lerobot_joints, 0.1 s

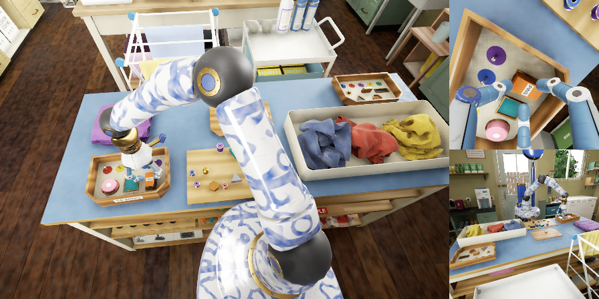R joints -21 46 40 96 -34 53 -109, 371 367 66, -5 -3 -100, -100 -6 5, 40, tips 0 -27 147, 24 14 147, -24 14 147. Torso joints 527. Base. Camera 9 145 737, 54 -5 -84, -10 -100 0
{"j1.pos": -21.2, "j2.pos": 46.5, "j3.pos": 39.7, "j4.pos": 96.3, "j5.pos": -33.7, "j6.pos": 53.2, "j7.pos": -109.0, "grip.pos": 28, "thumb_x.pos": 0.0, "thumb_y.pos": -27.1, "thumb_z.pos": 146.8, "index_x.pos": 24.5, "index_y.pos": 14.1, "index_z.pos": 146.8, "middle_x.pos": -24.4, "middle_y.pos": 13.6, "middle_z.pos": 147.1, "t1.pos": 526.7, "forward.pos": 0.0, "left.pos": 0.0, "turn_left.pos": 0.0}

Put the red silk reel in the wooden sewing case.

{"j1.pos": -16.9, "j2.pos": 38.9, "j3.pos": 39.1, "j4.pos": 102.4, "j5.pos": -27.5, "j6.pos": 52.6, "j7.pos": -99.3, "grip.pos": 22, "thumb_x.pos": 0.0, "thumb_y.pos": -22.7, "thumb_z.pos": 144.8, "index_x.pos": 18.5, "index_y.pos": 10.7, "index_z.pos": 144.2, "middle_x.pos": -17.5, "middle_y.pos": 10.2, "middle_z.pos": 144.6, "t1.pos": 526.6, "forward.pos": -0.1, "left.pos": -0.1, "turn_left.pos": 0.0}
